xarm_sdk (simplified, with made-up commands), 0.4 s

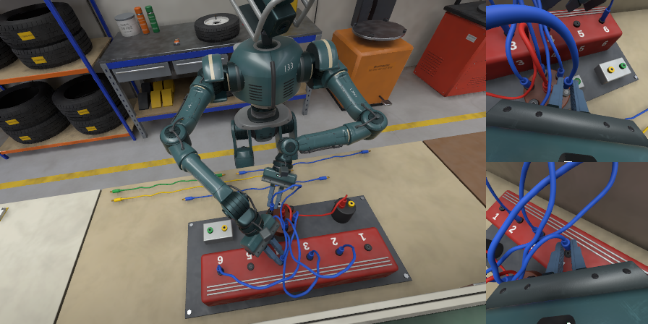R 682 -91 162, 50 50 -71, 71 -71 1, 14. L 500 -71 144, 62 -36 -70, -50 -86 0, 14. Base. Camera 870 -172 832, -65 2 -76, 13 99 -8
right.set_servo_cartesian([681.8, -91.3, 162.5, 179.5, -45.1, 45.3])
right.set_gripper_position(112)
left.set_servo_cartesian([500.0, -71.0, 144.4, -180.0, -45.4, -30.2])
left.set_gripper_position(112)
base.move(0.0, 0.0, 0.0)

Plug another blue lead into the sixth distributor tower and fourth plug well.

right.set_servo_cartesian([678.7, -91.6, 157.6, 179.6, -45.0, 45.1])
right.set_gripper_position(4)
left.set_servo_cartesian([495.0, -72.5, 138.5, -180.0, -45.4, -30.1])
left.set_gripper_position(0)
